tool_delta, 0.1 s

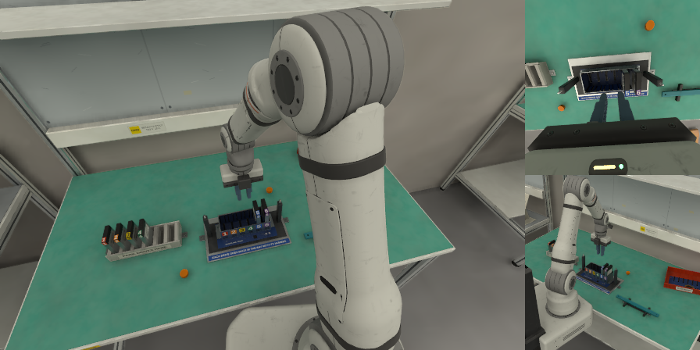R -57 582 464, 0 100 0, 97 0 25, 19. Base. Camera 775, 0 73 68, 100 0 0

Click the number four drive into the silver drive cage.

R505445505499500500503 B500500500
